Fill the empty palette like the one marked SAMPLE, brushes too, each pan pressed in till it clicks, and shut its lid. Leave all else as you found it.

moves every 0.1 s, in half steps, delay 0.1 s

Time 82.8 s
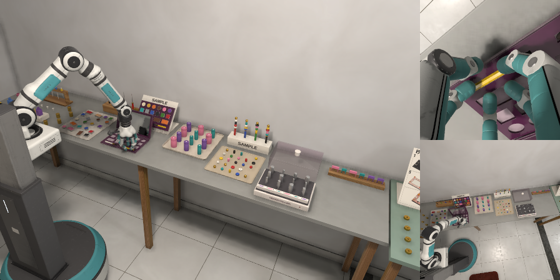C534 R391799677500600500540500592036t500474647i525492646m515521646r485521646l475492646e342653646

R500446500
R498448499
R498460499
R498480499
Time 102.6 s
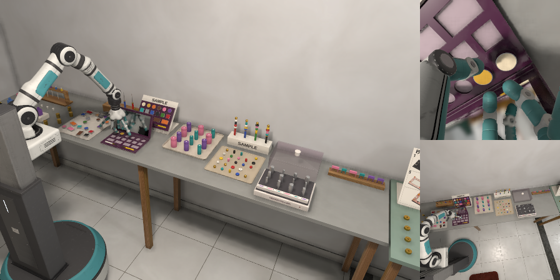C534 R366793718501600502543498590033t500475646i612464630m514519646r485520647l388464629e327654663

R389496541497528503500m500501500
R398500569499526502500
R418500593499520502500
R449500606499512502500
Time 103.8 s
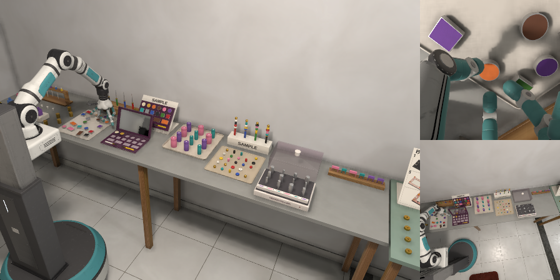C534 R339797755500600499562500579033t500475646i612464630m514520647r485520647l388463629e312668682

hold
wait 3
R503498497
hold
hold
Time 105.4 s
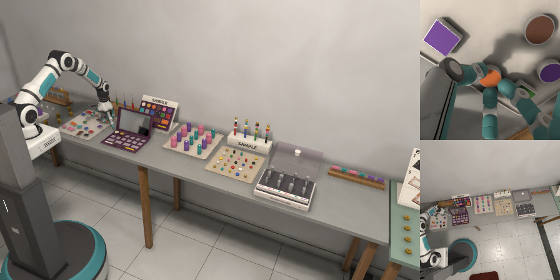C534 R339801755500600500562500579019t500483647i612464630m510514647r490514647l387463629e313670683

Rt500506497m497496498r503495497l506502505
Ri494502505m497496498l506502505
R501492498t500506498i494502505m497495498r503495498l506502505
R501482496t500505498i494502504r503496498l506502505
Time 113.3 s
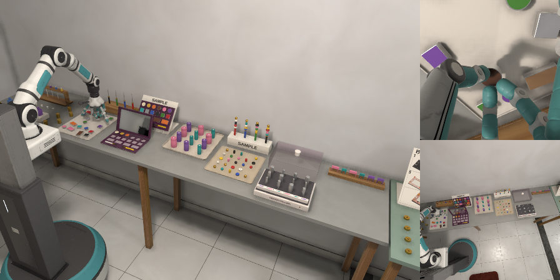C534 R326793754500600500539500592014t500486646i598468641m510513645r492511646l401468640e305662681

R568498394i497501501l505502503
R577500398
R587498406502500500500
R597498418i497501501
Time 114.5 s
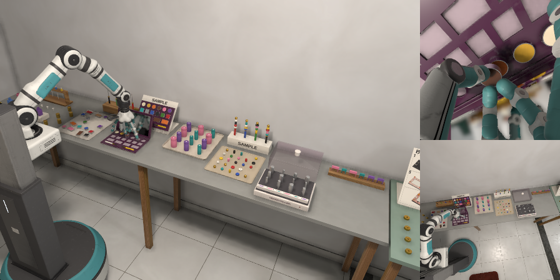C534 R385794711500600502539498592014t500486646i589471645m510513645r492511646l409471645e335657659

R522512497
hold
hold
hold
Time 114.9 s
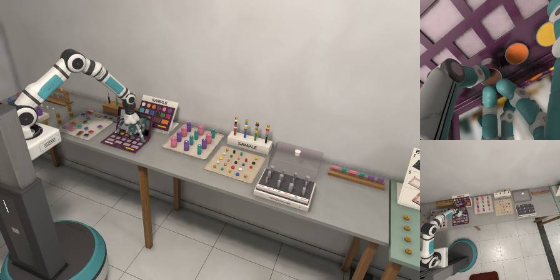C534 R392796710501600503539497592014t500486646i589471645m510513645r492511646l409471645e339660659

hold
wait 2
R498498500
hold
hold
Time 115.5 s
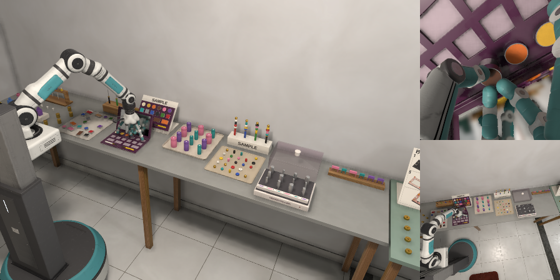C534 R391796710501600503539497592014t500486646i589471645m510513645r492511646l409471645e339660659

hold
R499506496
R499512494
R499514496
R500512498
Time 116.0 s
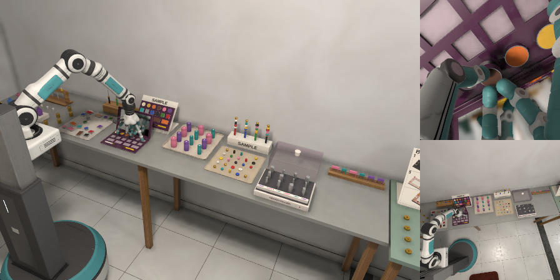C534 R391797710501600502539497592014t500486646i589471645m510513645r492511646l409471645e339661660

R500512498
R500514498
R498518499
R498524500
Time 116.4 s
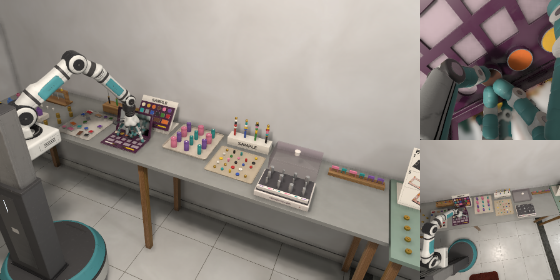C534 R391799710501600503539497592011t500486645i589471645m507509643r492512646l409471645e340662660

R498524500
hold
hold
R498510499t500504498i502499499m500500501r502495498l499499499
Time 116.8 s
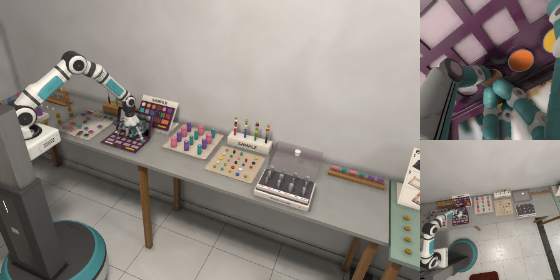C534 R391800709502600502539497592010t500486645i589471645m507509643r492513645l409471645e340663660

R498498499t500498500i510497494m503504502r499500499l490497494
R498490499t500492501i516495490m506509503r495505500l487496492
R498480499t500489502i518494488m507510503r493507501l483494488
R493472498i516495489r494507502l486495489
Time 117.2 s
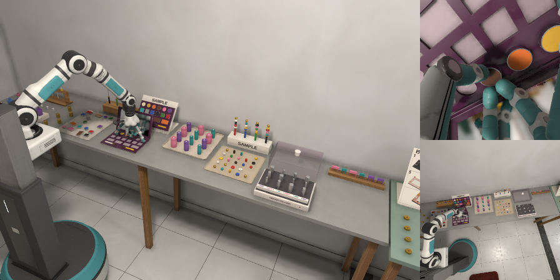C534 R391798710501600502539497592023t500480646i603467637m511515645r489515645l397467637e339662660

R484470500
R460476506i505498496
R435484512500498500500
R408492519l499500499
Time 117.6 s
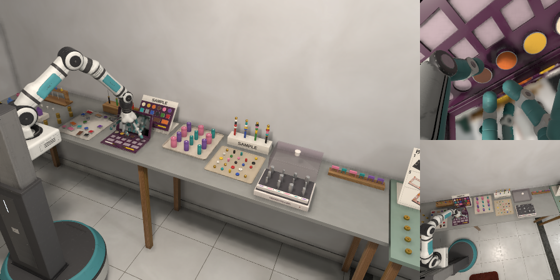C534 R385794711501600503539497592033t500475647i613463629m514519647r486519647l388464630e336658659

R389496524498496500500
R380498524
R380498524500496502500
R382498524500496502500
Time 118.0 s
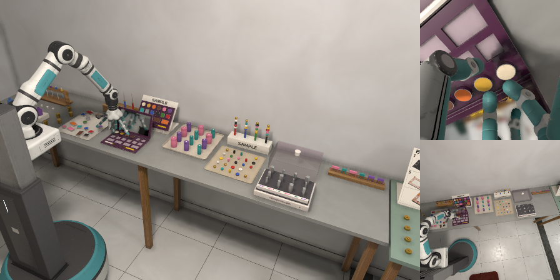C534 R362793716502600502536498593033t500475647i613463629m514519647r486519647l388464629e325652662

R382498524499496502500
R382500524499496502500
R382500524500494502500
R382498524500494502500
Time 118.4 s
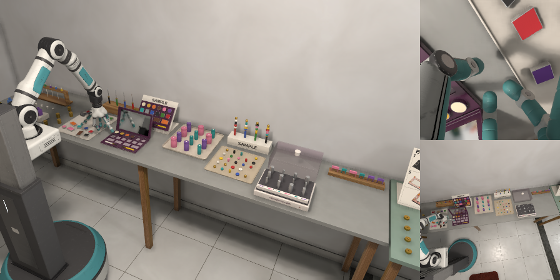C534 R336793722501600501533499594033t500475647i613463629m514519647r486519647l387464629e313648666

R382498524
R382498524498496500500
R384498523498494500500
R384498523500496502500
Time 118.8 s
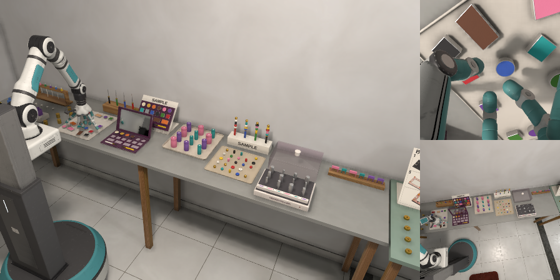C534 R310793728501600500530500595033t500475647i613463629m514519647r486519647l387464629e299647669

R384500523500496502500
R388500522500496502500
R398500522
R420506516500498502500
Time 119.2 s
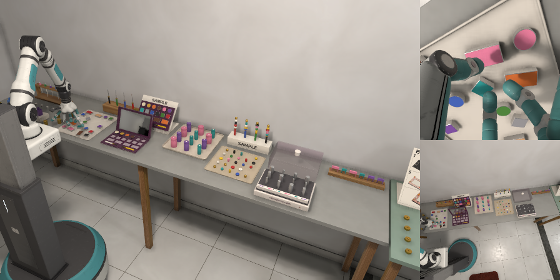C534 R285793733501600500527500596033t500475647i613463629m514519647r486519647l387464629e286648672

R441514511
R468518504
R488514501
R498508499
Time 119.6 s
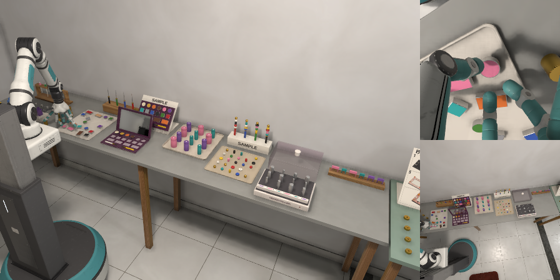C534 R274797736501600500526500596033t500475647i613463629m514519647r486519647l387464629e279651675

hold
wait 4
R503498497
hold
hold
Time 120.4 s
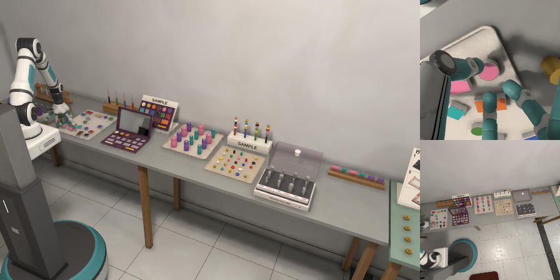C534 R274797736500600500526500596033t500475647i613463629m514519647r486519647l387464629e279652676

hold
R501508496t500504500m498497500r502497500
R500516494t500505500m497496500r503496500
R499516496t500505500m497496500
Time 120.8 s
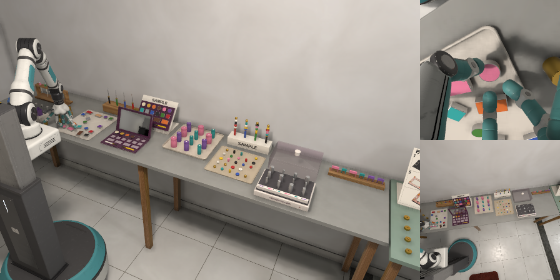C534 R274799735500600500526500596030t500477647i613463629m514518647r486519647l387464629e279653676

R500508498t500505500m497496500r503496500
R501502498t500501499m499499499r501499499
Rt500504498i499501501m497497498r503496498l502500502
Rt500506497i496501503m497496497r503495497l506502505
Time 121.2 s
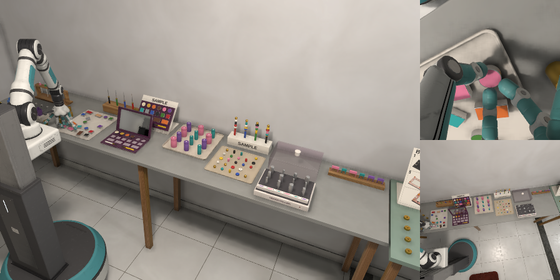C534 R274801735500600500526500596021t500481646i613463629m511515646r489515646l387464629e279654677

Ri495502504m497496498r503496498
Rt500505498i494502505m498496498r503497498l506502505
Rt500504498i494502505m498496498r503497498l506502505
R501490498t500505498i494502505m497496498r503496498l506502505
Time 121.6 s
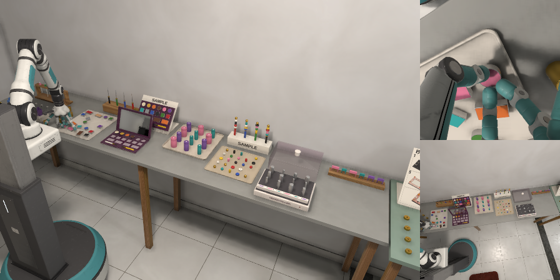C534 R274801735500600500526500596014t500486645i607465634m509512645r491512645l394465635e279654677

R503480497i494502505l506502504
R515466494i494502504l506502504
R531458490t500505497i494502504l506502504
R564468484500502500500l507502504
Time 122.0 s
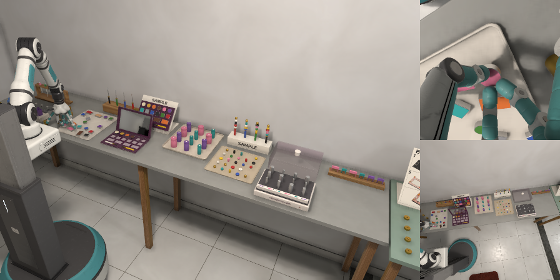C534 R276796735500600500526500596014t500486645i600468640m509512645r491512645l401468640e280651675

R595486476i495502503
R613496473500502500500i495502503
R619498472500504500500l503501502
R621498471502504500500i497501502l503501502
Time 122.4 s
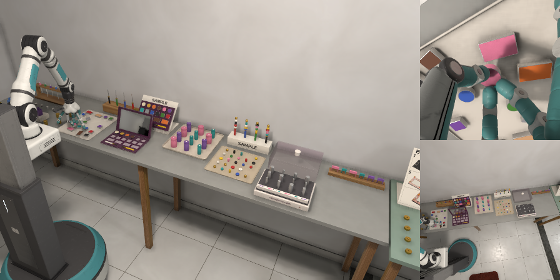C534 R296793730500600500528500596014t500486645i594470643m509512645r491512645l407470643e289647671

R622498469502504500500
R622498469500504498500l501500500
R621498471500504498500
R621498471501504498500
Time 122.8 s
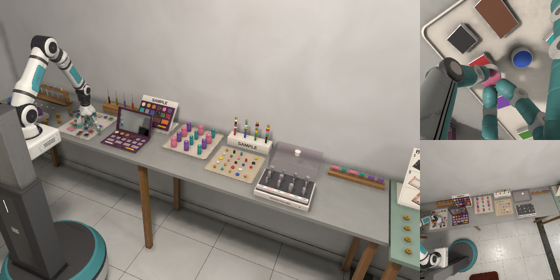C534 R323793724500600501531499595014t500486645i592470644m509512645r491512645l409470645e303647668

R623498471501506498500i501500499l501501500
R623498471
R621498471500504498500
R620498469501504498500i498500500l501500500
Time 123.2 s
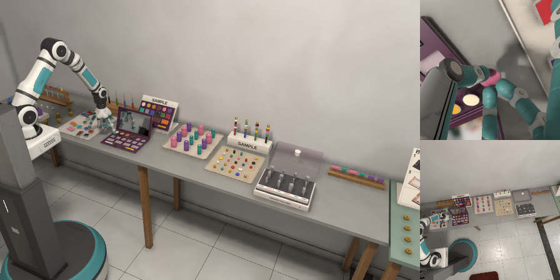C534 R349793718500600501534499594014t500486645i593470644m509512645r491512645l410471645e316648664

R620500469502504500500
R621498471500504500500i497501501
R621498471500504498500
R615498473501504498500
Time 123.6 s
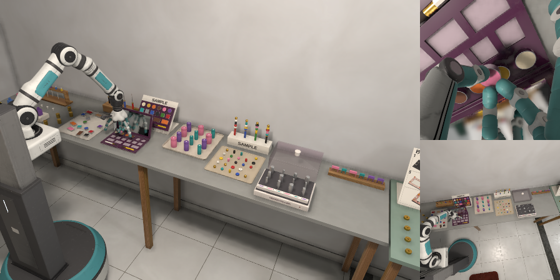C534 R376793712500600502537498593014t500486645i590471644m509512645r491512645l411471645e329653660

R605500473
R585504478500502498500
R564508484
R539510490
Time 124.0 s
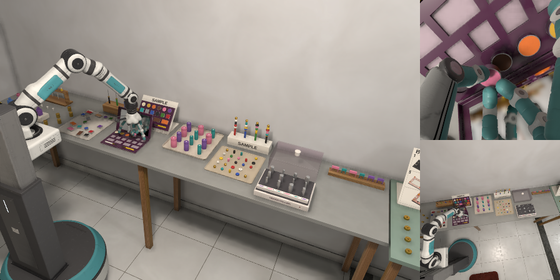C534 R397794707501600502538498592014t500486645i590471645m509512645r491512645l411471645e340660657

R517512496
R506506499
hold
hold
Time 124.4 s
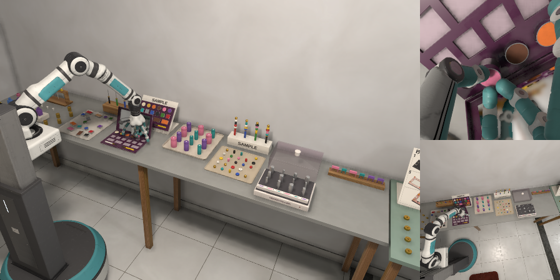C534 R401796706501600502538498592014t500486645i590471645m509512645r491512645l411471645e343663657

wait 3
R498498499
R496498499
hold
hold
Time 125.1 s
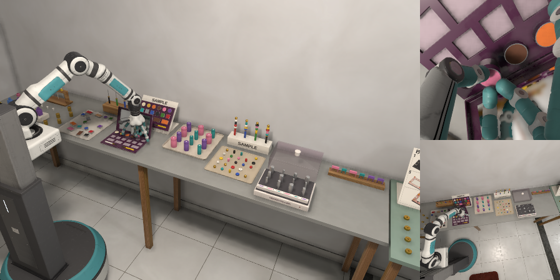C534 R400796706501600502538498592014t500486645i590471645m509512645r491512645l411471645e343663657

hold
R500508498
R500516498
R500516498
R500510498
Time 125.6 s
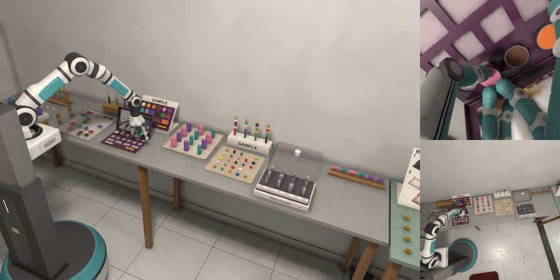C534 R400798706501600502538498592014t500486645i590471645m509512645r491512645l411471645e343664658

R499512496
R497518497
R500520500
R500524500
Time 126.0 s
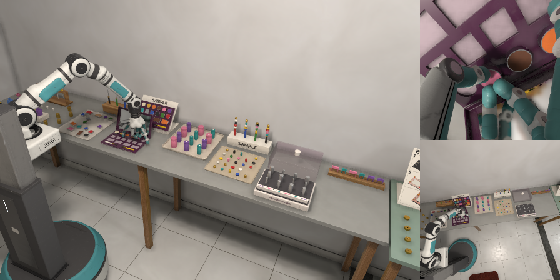C534 R400800706501600502538498592008t500486644i590471645m507509643r493509643l411471645e344665658

R500524500
hold
hold
R498510500t500503499i502499499m500500501r500501500l497499499
R498498499t500497501i510497495m503505502r497505502l490497495
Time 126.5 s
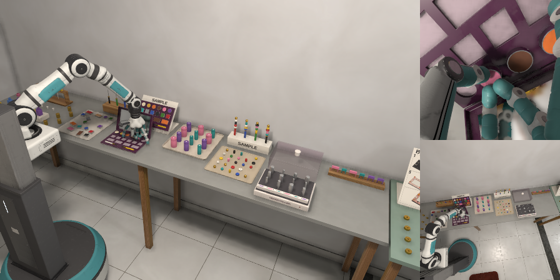C534 R400800706501600502538498592008t500486644i590471645m507509643r493509643l411471645e344666658

R500490498t500491502i515495491m506509503r494509503l483494490
R498480499t500489502i517494489m507511503r493510503l483495489
R489472497t500492502i514495489l487496491
R478470493i510497492m503504501l490497492
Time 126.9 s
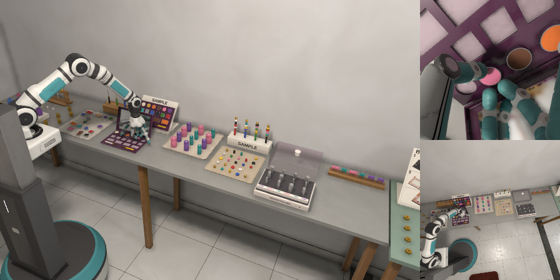C534 R400798706501600502538498592024t500479646i603467637m511516645r488516645l397466637e344664657

R454474491
R425482490500502500500
R395490494500504500500
R377496496500504500500
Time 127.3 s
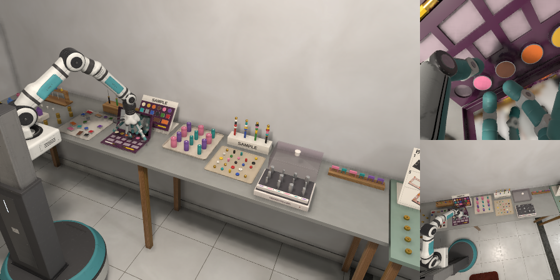C534 R391793705501600502539497592033t500475647i613464629m514520646r486519646l388464630e338656656

R369498504500504502500
R368498517499504502500
R375500534499504502500
R381500551499506502500
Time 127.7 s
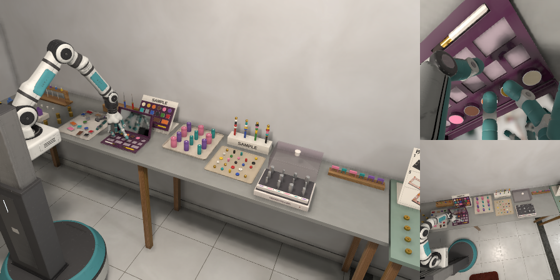C534 R360793707501600502542498591033t500475647i613464629m514520646r486519646l387463629e322647659

R394498570499506502500
R409498589500504502500
R428500607500504502500
R447498617500506502500
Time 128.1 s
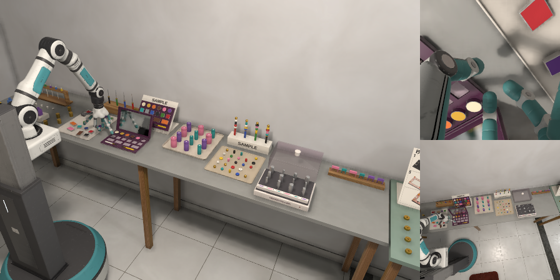C534 R340793721501600501545499589033t500475647i613464629m514520646r486519646l387463629e313648666

R466498624
R481498627500504502500
R494498623
R502500613500504500500
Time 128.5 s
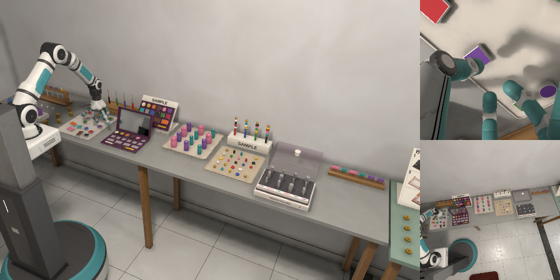C534 R331793748500600500549500587033t500475647i613464629m514520646r486519646l387463629e308660678

R506508589
R507514566
R506516540
R503514518
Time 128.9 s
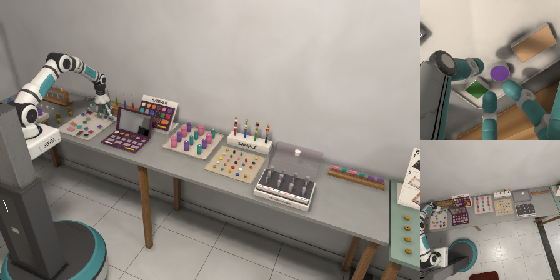C534 R332795769500600499550501586033t500475647i613464629m514520646r486519646l387463629e308676687

R501508504
R502500500
hold
hold
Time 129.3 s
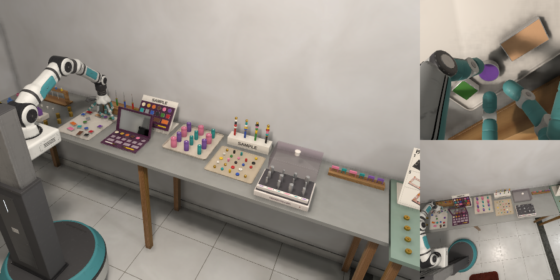C534 R332797772500600500550500587033t500475647i613464629m514520646r486519646l387463629e308680689

hold
hold
hold
R503498497
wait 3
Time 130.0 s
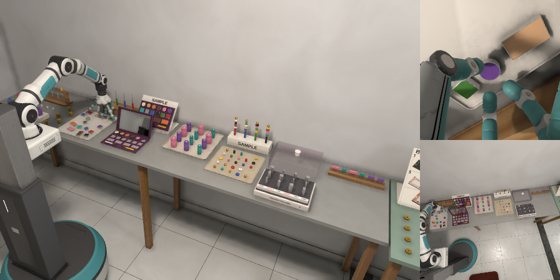C534 R333797771500600500550500587033t500475647i613464629m514520646r486519646l387463629e309680689

R501508496t500504500m498498500r502498500
R501518496t500505500m497497500r503497500
R501516498t500505500m497496500r503497500
R500508500t500505500m498496500r503496500
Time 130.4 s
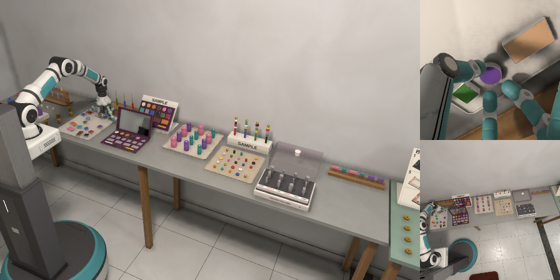C534 R333800771500600499550500587026t500480647i613464629m512517646r488517646l387463629e309681689

Rt500505500m498496500r503496500
Rt500502500m498496500r503496500
Rt500502498m499499499r501499499
Rt500504497i497500502m498497498r501498498l502501502
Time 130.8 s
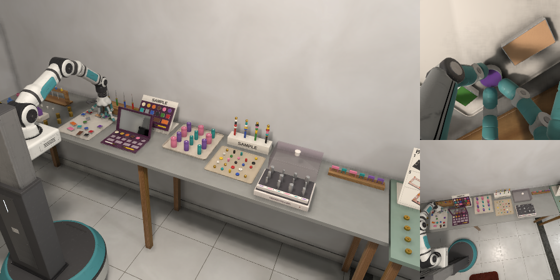C534 R333801772500600500550500587019t500483647i613464629m511514647r490514647l387463629e309682689

Rt500508497i495501504m496495497r503496497l505502504
R501498496t500507498i494502505m496495498r503495498l507502506
R501490496t500506498i494502505m496495498r503495498l506502505
R500480494t500506496i494502505m496495497r504495497l506502505
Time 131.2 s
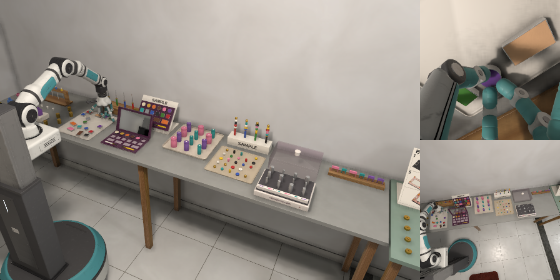C534 R333800771500600500550500587014t500487646i608465633m509513646r490512646l392465634e309682689

R501464479i494502505l506502505
R502458458t500506497i494502504r504496497l506502504
R502468425t500506497i494502504l506502504
R504486394502500500500i494502504r504495497l503501502
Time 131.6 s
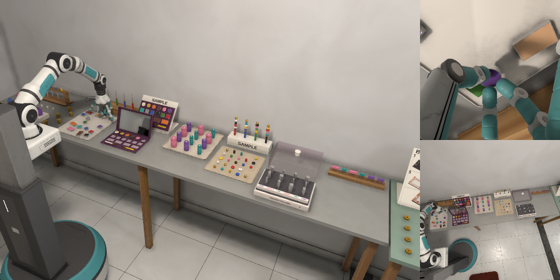C534 R333794765501600500550500587014t500487645i601467639m509513646r491512646l399467639e308674686

R512494375i493502504l505501503
R520498369
R530500368500502500500
R542500372i496501502l502501501
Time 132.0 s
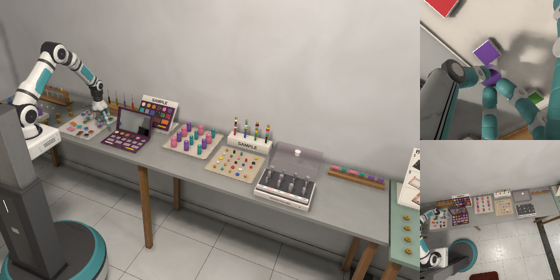C534 R336793739501600502550498586014t500487646i594469643m509513646r491512646l404469642e310656675

R558498380500500500500
R575498390500500500500i496501502l502501501
R591498405
R603498418501500498500l502501501
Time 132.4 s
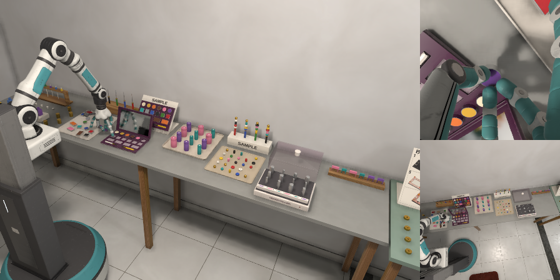C534 R349793714501600503551497586014t500487646i590470645m509513646r491512646l406470643e317647663

R616500437
R624500454
R629500471l502501501
R630498483501500498500
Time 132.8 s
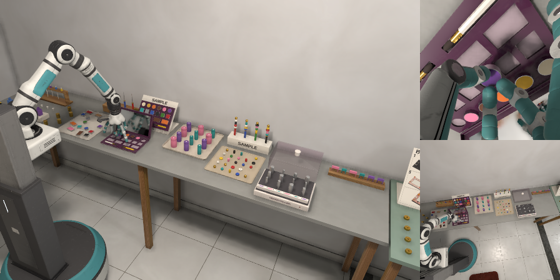C534 R375793702501600504551496586014t500487646i589471645m509513646r491512646l408470644e329649655

R625498495
R616498501
R595504507l502500500
R570510507
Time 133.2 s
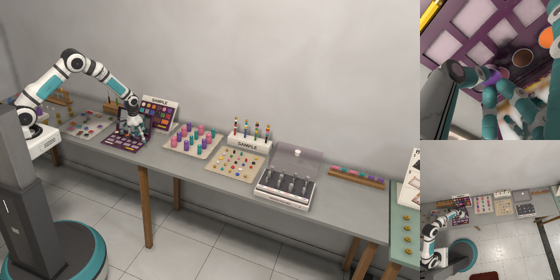C534 R401793701502600504551495586014t500487646i589471645m509513646r491512646l409471645e341658653

R543512506501502498500
R523510502
hold
hold
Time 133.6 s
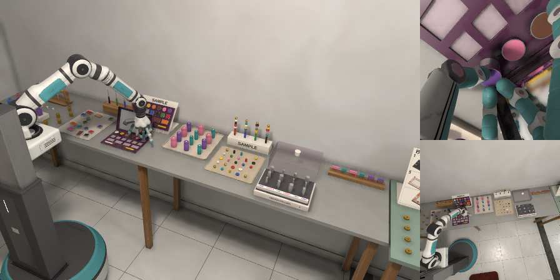C534 R410796702502600505551495586014t500487646i589471645m509513646r491512646l411471645e347665654

hold
hold
hold
R496498501
hold
